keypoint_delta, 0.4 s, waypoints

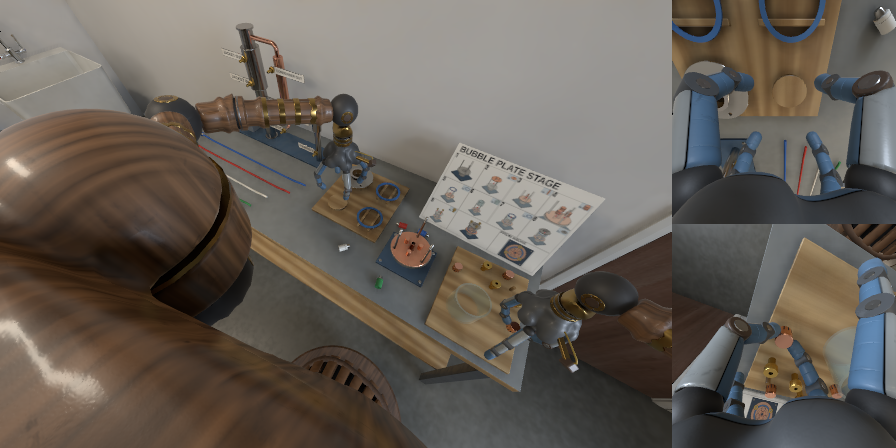R 510 742 157, 0 100 0, -58 0 81, 21, tips 0 -20 178, 124 0 174, 0 20 178, -121 0 174. L 20 662 647, 0 100 0, 21 0 -98, 117, tips 0 68 179, 68 0 179, 0 -68 179, -68 0 179. Camera 1610, 0 82 57, 100 0 0

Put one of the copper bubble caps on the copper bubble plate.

R478429516492500513509500490t500508496i498500501m500488494r505500504 L500500500501499495499500504t500500500i500500500m500500500r500500500
